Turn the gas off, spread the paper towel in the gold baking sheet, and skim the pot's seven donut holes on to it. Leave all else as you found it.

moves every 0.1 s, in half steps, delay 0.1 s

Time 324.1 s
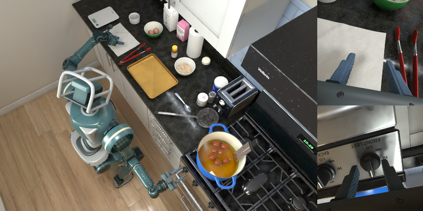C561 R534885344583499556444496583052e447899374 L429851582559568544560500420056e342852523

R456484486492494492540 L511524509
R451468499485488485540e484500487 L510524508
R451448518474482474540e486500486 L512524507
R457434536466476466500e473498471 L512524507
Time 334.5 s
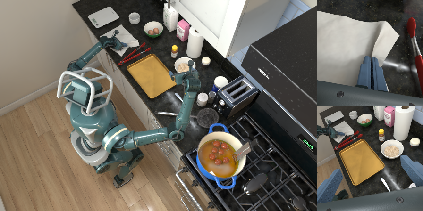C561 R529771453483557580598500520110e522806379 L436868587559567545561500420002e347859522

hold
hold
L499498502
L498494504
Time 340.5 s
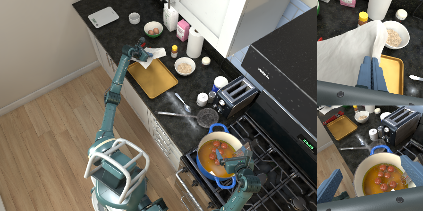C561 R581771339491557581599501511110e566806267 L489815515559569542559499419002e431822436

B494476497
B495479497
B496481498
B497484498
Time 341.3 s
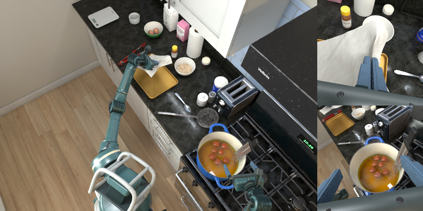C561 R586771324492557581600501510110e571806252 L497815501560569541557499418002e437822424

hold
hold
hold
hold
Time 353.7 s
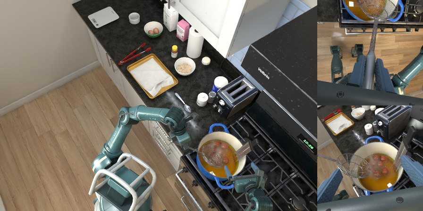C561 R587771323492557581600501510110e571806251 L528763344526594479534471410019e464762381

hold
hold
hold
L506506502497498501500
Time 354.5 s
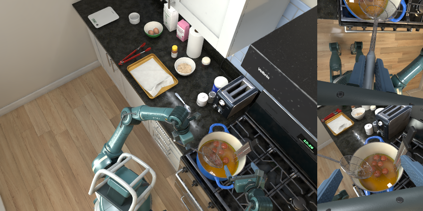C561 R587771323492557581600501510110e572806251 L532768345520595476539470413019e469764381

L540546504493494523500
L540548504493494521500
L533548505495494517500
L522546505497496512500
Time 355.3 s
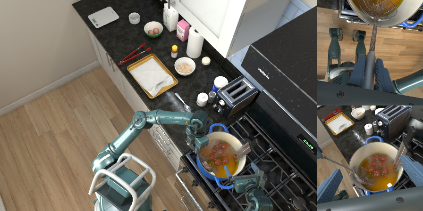C561 R587771323492557581600501510110e572806251 L543788347502595470550473418019e480774382

L500534506500500494500
L495530511502500490500
L494526515502502486500
L493524517501502481500
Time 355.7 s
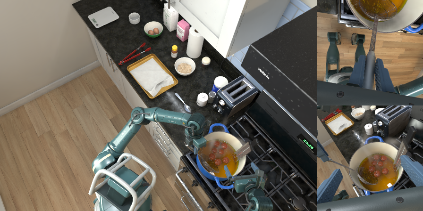C561 R587771323492557581600501510110e572806251 L542795349509595471547471417019e476777390

L493524517502502479500
L495526517504500480500
L495526517503500482500
L495528517503502482500
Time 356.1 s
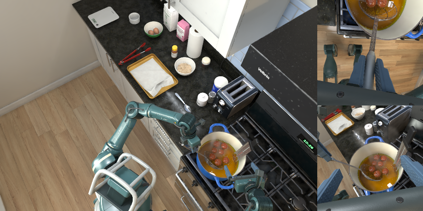C561 R587771323492557581600501510110e572806251 L541801353523594473542466416019e468780399

L497530518502502479500
L500530522504502480500
L501526522507504483500e474512521
L505522524510508487500e481508514
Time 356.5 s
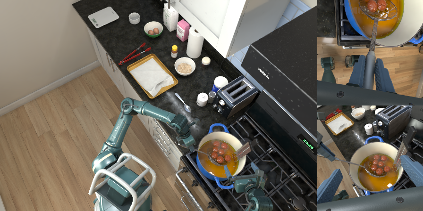C561 R587771323492557581600501510110e571806251 L541808357535590476535463414019e461784406

L508520523511508489500
L509520519513508490500
L510520513515506489500
L509518504515504491500
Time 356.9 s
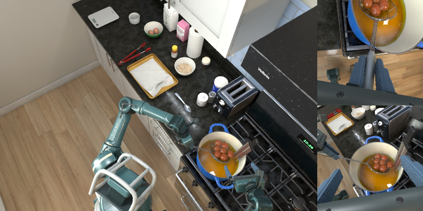C561 R587771323492557581600501510110e571806251 L543812361541590483528470409019e459786408

L509514499515502491500
L503510497510500491500
L497506497508500492500
L489506495508502486500
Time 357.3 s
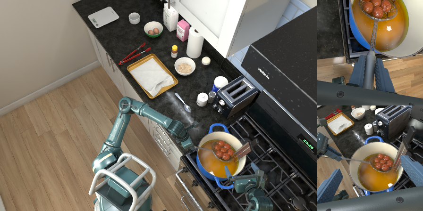C561 R587771323492557581600501510110e571806251 L543815361546588490525476406019e459785408

L483506495510504480500
L478506495511504479500
L476508494515504476500
L477510493517502475500
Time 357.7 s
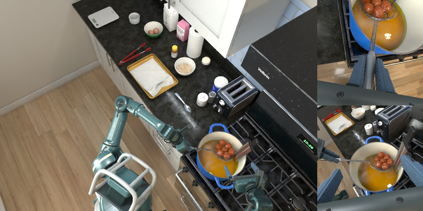C561 R587771323492557581600501510110e571806251 L539816359559580496519481404019e452786411

L478512495516502477500
L482508497516504478500
L484506496516504478500e479496504
L489496495513502479500
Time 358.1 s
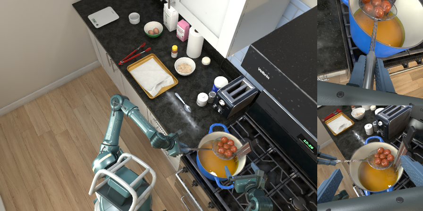C561 R587771323492557581600501510110e571806251 L535819358573569505515491402019e446786412

L493486497511502479500
L496476500509500480500
L497468501507500483500
L498458499505500487500
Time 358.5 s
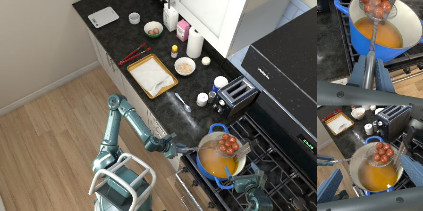C561 R587771323492557581600501510110e572806251 L534814358580559509514496401019e444785412

L501452498503500488500
L500460500
L500472500500500494500
hold
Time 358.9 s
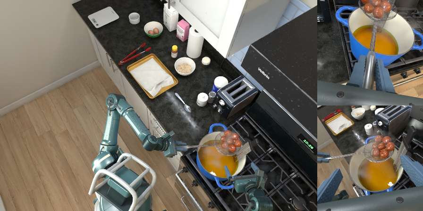C561 R587771323492557581600501510110e572806251 L534807358582556509513496401019e443783412

L500494500502500494500
hold
hold
L500498500500500496500
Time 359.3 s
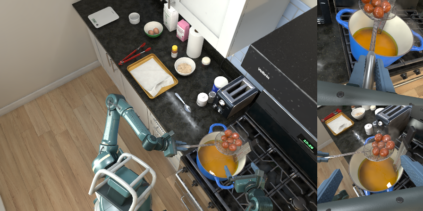C561 R587771323492557581600501510110e572806251 L534806358583555510513497401019e442783411

hold
hold
hold
hold
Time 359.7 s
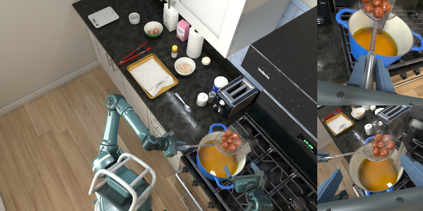C561 R587771323492557581600501510110e572806251 L534806358583555509513496401019e442783411

hold
hold
hold
hold
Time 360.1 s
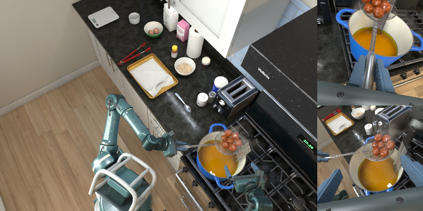C561 R587771323492557581600501510110e572806251 L534806358583555509513496401019e442783412

hold
hold
hold
hold
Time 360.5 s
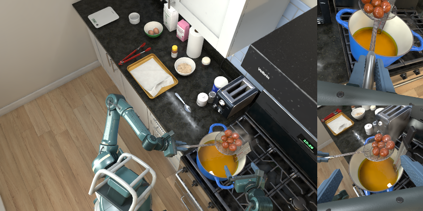C561 R587771323492557581600501510110e572806251 L534806358583555509513496401019e442783412

hold
hold
hold
hold
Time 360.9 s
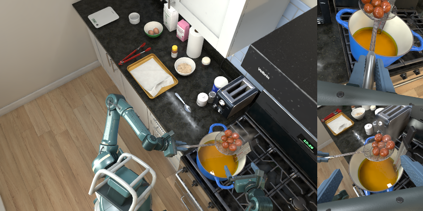C561 R587771323492557581600501510110e572806251 L534806358583555509513496401019e442783411

hold
L492496508e485498500
L484494517502498496500
L471490533502494496500
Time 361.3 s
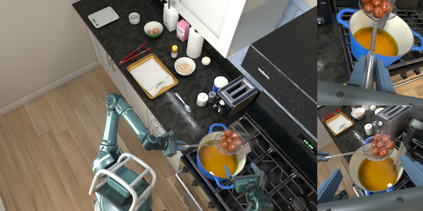C561 R587771323492557581600501510110e572806251 L532806359583555510514497401019e439783412

L462490545502492496500
L452490558500492496500
L445492564501490498500
L445494568501488498500
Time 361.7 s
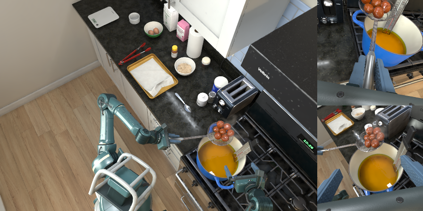C561 R587771323492557581600501510110e572806251 L522804371582555515520497402019e426789416

L446498566502488496500e425540503
L448504567502488496500
L449506565502486496500
L450508563502486496500
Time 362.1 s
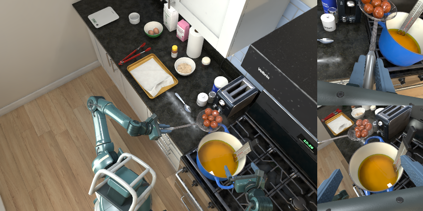C561 R587771323492557581600501510110e572806251 L511805386580555523529497404019e410799417

L452510562502486496500
L452514562501486498500
L454516563501486498500
L455518561501484498500
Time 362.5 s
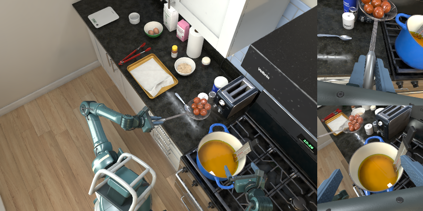C561 R587771323492557581600501510110e572806251 L500809399577556531539497408019e398810415

L456520559502484496500
L458520558502484496500
L459522557501484498500
L459524557499482497500
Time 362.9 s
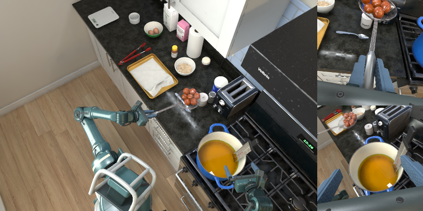C561 R587771323492557581600501510110e572806251 L491814412573556540550496414019e388820410

L459524557500482496500
L462524555501482498500e473538476
L462526554501482498500
L464524554499482497500
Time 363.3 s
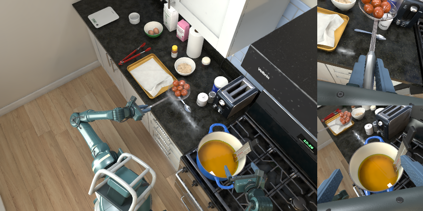C561 R587771323492557581600501510110e572806251 L482820425566556549562495422019e382828405

L465526553499482497500
L465526553499482497500
L468526550497482497500
L468524550496480498500
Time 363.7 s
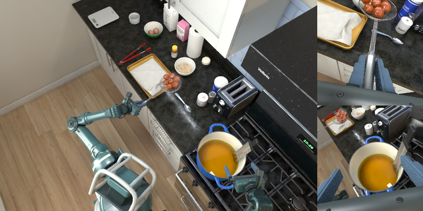C561 R587771323492557581600501510110e572806251 L475825435560558555571493430019e378831401

L470522546496480498500e496508490
L474522541493484495500e494516489
L477524534490488492500
L478528527489490489500
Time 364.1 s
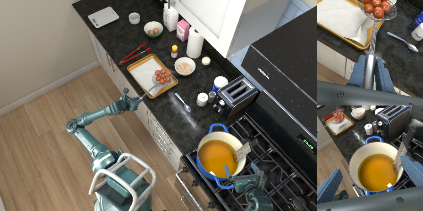C561 R587771323492557581600501510110e572806251 L468832445553562558580487441019e375834398

L481530520486494488500
L484526517483496484500
L485518515479496483500
L488506514478494480500
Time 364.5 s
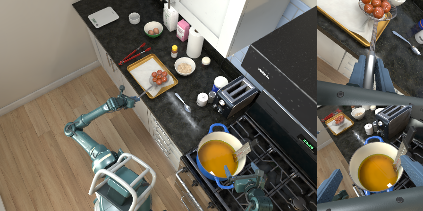C561 R587771323492557581600501510110e572806251 L465838449556564552580473447019e373837395

L491496516477494477500
L492490518476494475500e506510500
L492486518476494475500e509510504
L491486520476492475500e507508503
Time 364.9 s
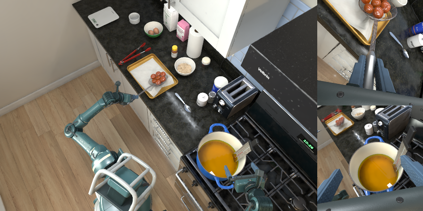C561 R587771323492557581600501510110e572806251 L463837453566564539575448459019e373839394

L491484520476492475500
L492480518476492475500
L492480518476490475500
L492480518475490477500
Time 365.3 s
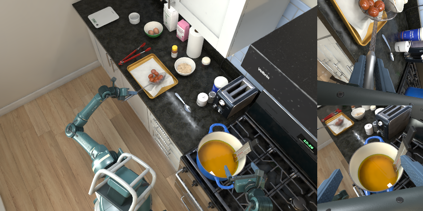C561 R587771323492557581600501510110e572806251 L461834457574560532567431474019e373839395

L490478518475490477500
L490478518476490475500e510504508
L493482517474490474500e507508505
L495486511476488475500e504506502
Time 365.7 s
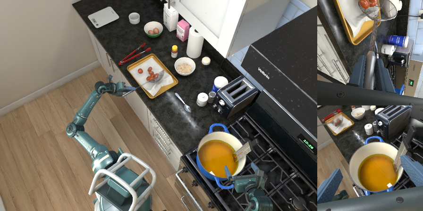C561 R587771323492557581600501510110e572806251 L459830461582552526555417494019e374839396

L495486507476488475500e500510496
L497486503477488473500e499512493
L499488502479488474500e499514493
L502484494481488479500e497512492
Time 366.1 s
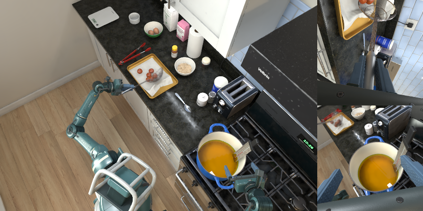C561 R587771323492557581600501510110e572806251 L459827462589539525535408517019e374842394

L506480490484490482500e500510496
L514470482489494485500
L518466477492496488500
L519466475497498492500
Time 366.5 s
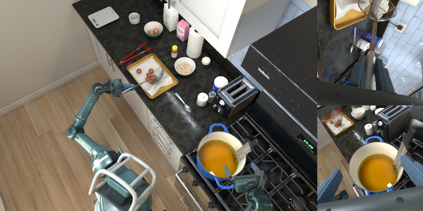C561 R587771323492557581600501510110e571806251 L461821459591532526524407529019e374843393

L518468477500500494500
L514476482
L509484489501500498500
L504492495
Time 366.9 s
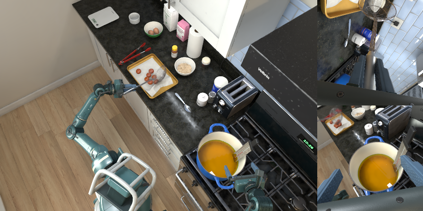C561 R587771323492557581600501510110e572806251 L464816455592530526522407529019e374842393

hold
L500500500501500498500
hold
hold
